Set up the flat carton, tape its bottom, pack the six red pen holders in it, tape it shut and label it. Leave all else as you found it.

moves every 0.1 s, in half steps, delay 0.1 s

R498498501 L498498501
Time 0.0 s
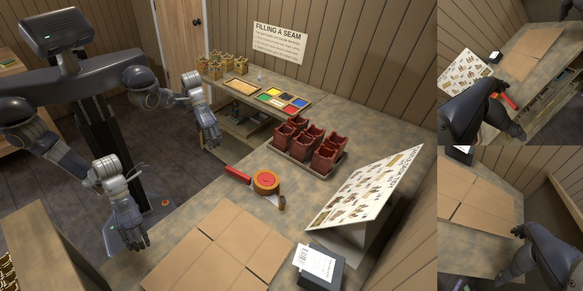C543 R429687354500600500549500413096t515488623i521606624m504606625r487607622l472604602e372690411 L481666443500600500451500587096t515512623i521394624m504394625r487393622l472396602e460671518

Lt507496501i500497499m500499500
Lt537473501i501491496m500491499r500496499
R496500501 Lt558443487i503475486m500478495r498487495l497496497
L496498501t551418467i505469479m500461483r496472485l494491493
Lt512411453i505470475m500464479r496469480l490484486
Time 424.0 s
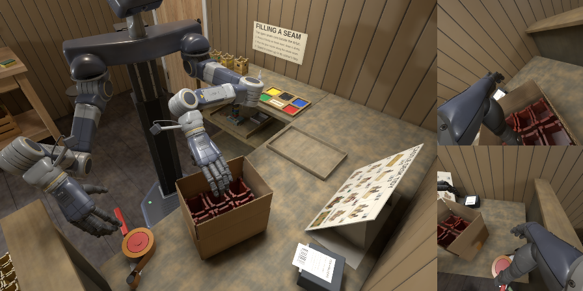C543 R421641346537586536550514415096t515488623i521606624m504607625r487607622l471605602e371652398 L485644368508598484454518587096t515536606i521370607m504370608r487370604l469375584e525618452

hold
hold
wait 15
R506500505t500510501i500491501m500495500r500495500l501496502 L511500505504504499500t500496504i500506505m500506505r500506505l502504506
R511500509500502500500 L522502507513510498500t500490509i500509508m500508508r500508508l502506508
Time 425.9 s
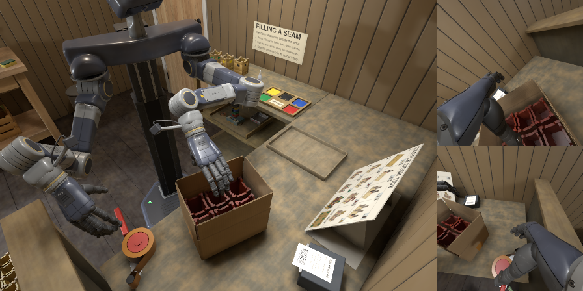C543 R421641346537586536550514415096t515490623i521604625m504606625r487606622l472604602e371652398 L486644369508599486455516588096t515536607i521371608m504371609r487370605l469376584e526618452

R519502513i500492501m500495500 L533504509522518497500t500494505i500503502m500501500r500505505l502504505
R526504516500502500500t500506500i500494500m500495500r500496500 L541506510527524496500t501500500i500502502m500502502l500501501
R531506520t500507500i500494500m500495500r500496500 L548506513529530497500t500499500i500504503m500505503r500504503l501504504
R531506520500502500500t500507500i500495500m500495500r500495500 L549506514530536498500i500504503m500504504
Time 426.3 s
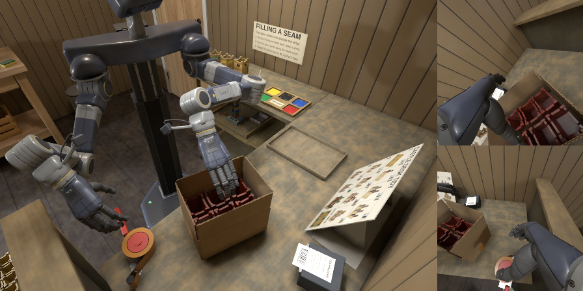C543 R426642349537586536549514414082t515500624i521594625m504600625r488600622l472601604e373653399 L493645371509600501468502595096t515531612i521376612m504375613r487375610l471380590e527617454

R531504520498504501500t500507500i500495500m500495500r500495500l499504498 L548506516528540502500t500497502i500504503m500505503r500504503
R533506519t500508500i500494500m500495500r500495500 L543506516525542504500t500497502
R533506519499502498500t500507500m500495500r500495500 L540506516519544506500m500502501
R530506518t500506500i500495500m500495500r500495500 L538504515516544509500t500498502e509500509
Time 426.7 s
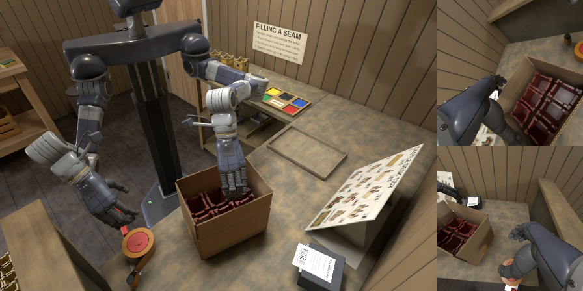C543 R433644352538586534547514413067t515509624i521587625m504594625r488594622l472604602e376656401 L503647374510598518498482598096t515527614i521380615m504380617r487380614l472384593e530617457

R530506518500504500500t500505500i500495500m500495500r500495500 L538504515510546510500t500496502i500504502m500502501
R530504518i500495500m500495500r500495500 L535502515506546513500t500487506i500509504m500505502
R528504519500502500500t500503500i500495500m500495500r500495500 L532502514502546513500t500500499i501500500m500499500
R527504518500502500500t500503500i500495500m500495500r500495500 L531502513496546515500t500503499
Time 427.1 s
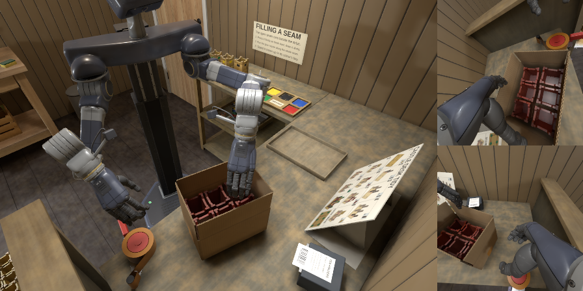C543 R440646356539586533545514412054t515514624i521581625m504587625r488587622l471605602e380659402 L512648377508597522538477590096t515519618i521386618m504384618r487380614l472384593e532619460

R527506518500502500500i500495500m500495500r500495500 L528504512491546516500t500507497i500495498m500497499
R527506518500502500500t500502500i500495500m500495500r500495500 L526502509488544518500
R526504516500502500500t500502500i500495500m500495500r500495500 L525500507483542517500
R526504516500502500500t500502500i500495500m500495500r500495500 L525500507480542517500e500510503
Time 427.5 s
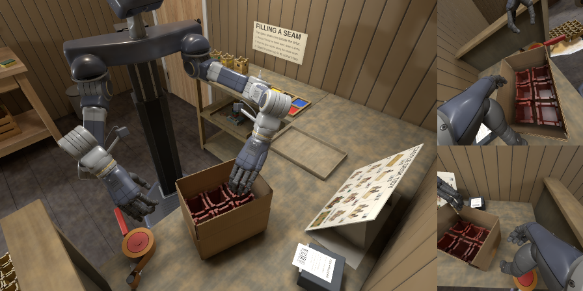C543 R446647359539586533544514411047t515517624i521575625m504581625r488582622l471605602e382660403 L517648378502599513564489576096t515525616i521381616m504381617r487380614l472384593e533622461

R526504516500502500500t500502500i500495500m500495500r500495500 L523500506477540516500e499508506
R523504516500504500500t500502500i500495500m500495500r500495500 L521500505473536517500
R523506516t500502500i500495500m500495500r500495500 L519500503471532515500
R519504513t500502500i500495500m500495500r500495500 L517498503473528514500
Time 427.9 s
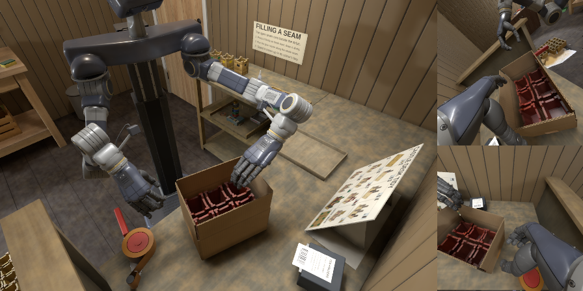C543 R452648363540586532542514410037t515519624i521568625m504575625r488575622l471605602e385661405 L522648378489599492585514551096t515525616i521381616m504381617r487380614l472384593e534626462

R514502510t500497500i500495500m500495500r500495500 L511498502478520510500
R510500508i500495500m500495500r500495500 L507500503485514506500
R503500505i500495500m500495500r500495500 L502498503492508503500
R500500503499502498500i500495500m500495500r500495500
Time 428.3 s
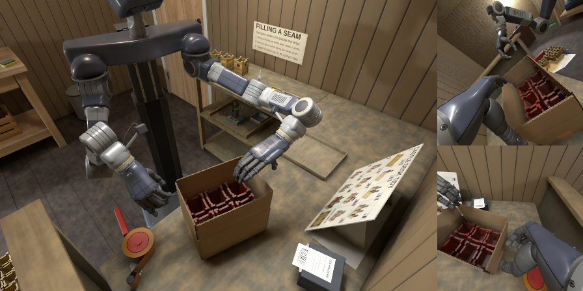C543 R455649364540586532542514410034t515517624i521562625m504568625r488569622l471605602e386662405 L524648378481597482589524539096t515525616i521381616m504381617r487380614l472384593e533627462

Ri500495500m500495500r500495500 L497498502
R498498501500500500500i500495500m500495500r500495500
Ri500495500m500495500r500495500
Ri500495500m500495500r500495500
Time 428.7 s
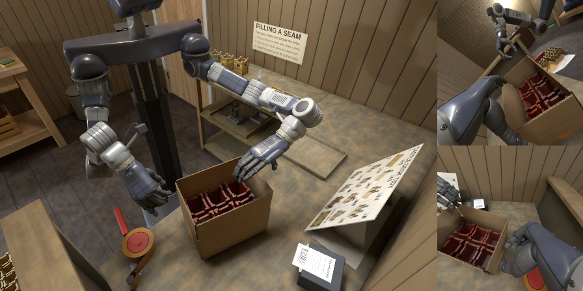C543 R455649364540586532541514410028t515516624i521556626m504562625r488563622l471605602e386662405 L524648378481597482589524538096t515525616i521381616m504381617r487380614l472384593e533627462

Ri500494500m500495500r500495500
Rm500495500r500495500 L497498502
Rm500495500r500495500
Rm500495500r500495500
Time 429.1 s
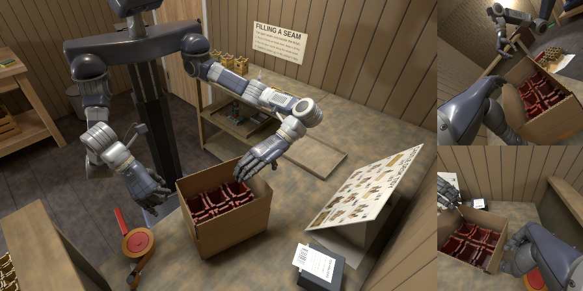C543 R455649364540586532541514410022t515516624i521551626m504556625r488557622l471605602e386662405 L524648378481597482589524539096t515525616i521381616m504381617r487380614l472384593e533627462

Rm500495500r500495500
Rt500505500i500498499m500499499r500496500
Rt501516498i499493497m500498498l500499500
Rt500507500i500501500m500498500l501496502
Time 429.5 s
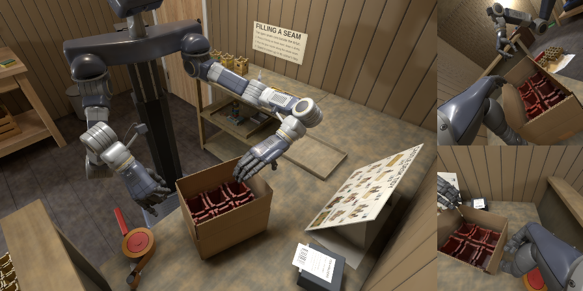C543 R455649364540586532541514410014t515521624i521548624m504553624r488552622l472604602e386662405 L524648378481597482589524539096t515525616i521381616m504381617r487380614l472384593e533627462

Rt500505501i500502501
Rt499502501
Rt499504500
Rt500506500
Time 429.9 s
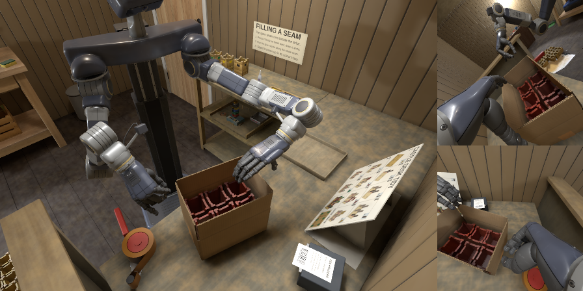C543 R455649364540586532541514410008t515528624i521550626m504550625r488551622l472601604e386662405 L524648378481597482589524539096t515525616i521381616m504381617r487380614l472384593e533627462

Rt500506500l500504498
hold
R501508504t500505500 L494508502
R507524507t500505500 L490522500500500503500
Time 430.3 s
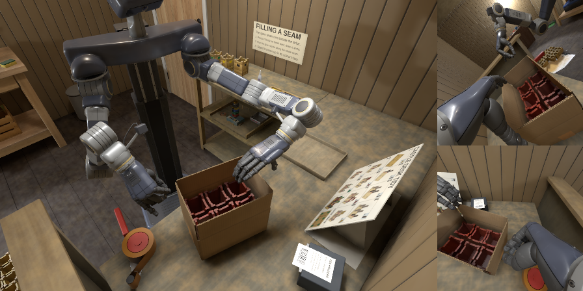C543 R455650364540586532541514410001t515534624i521550625m504550625r488551622l472605602e386662405 L524649378481597482589524538096t515525616i521381616m504381617r487380614l472384593e533628462

R517538510 L485538496
R526548513t500505500 L479548490498502504500
R537544518500502500500t500504500 L469544487
R544530521t500505500e511510512 L461532486498500501500
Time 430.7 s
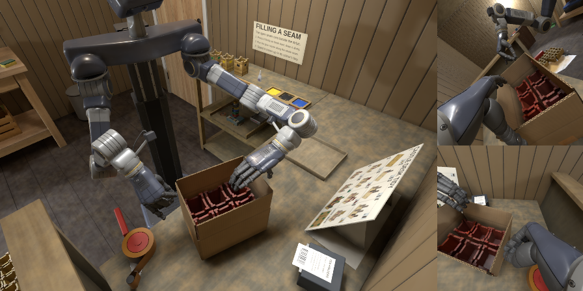C543 R461659367540586532541514410000t515538625i521550626m504550625r488551622l472605602e387667410 L519658375479596482589527537096t515525616i521381616m504381617r487380614l472384593e531634461

R546516524t500504499i500499499m500499500 L458522485
R550510526t501514494i500493497m500496498l500499500 L458518485
R552508525t500505498i500497499m500499499 L461518486502500499500e488502486
R550506526 L465518488500500497500
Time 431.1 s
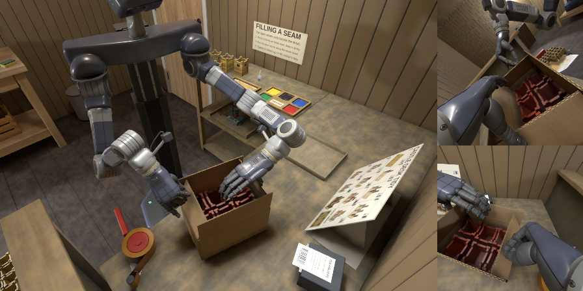C543 R471662371540586531540514410000t515542624i521550625m504549625r488551622l472603602e391668411 L511663372480596482589526538096t515526615i521381616m504381617r487380614l472384593e528636460

R541506520l500501500 L471518491500500497500
R529506517l500493504 L478514493t500499500
R516504509t501504499l500501500 L487510495
Rl500501499 Lt501498500
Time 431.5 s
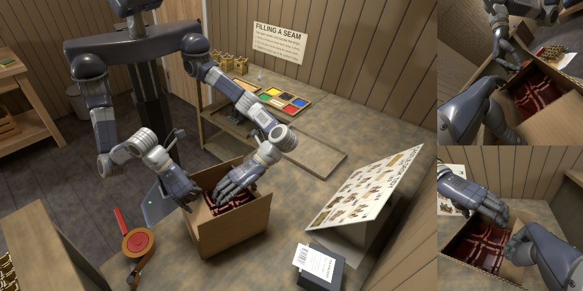C543 R478663374540586531540514410000t514541624i521550626m504550625r488551622l472600604e394667412 L507665370482597483589524538096t515526615i521381616m504381617r487380614l472384593e527637459

Rt503515494i499491496m500496498l500502499
Rt504526488i498486493m500494497l500501500 L497500502
Rt505529486i498484493m501493497 Lt501499501
R502504503t503519491i501489495m501496498 L494504502500500500500
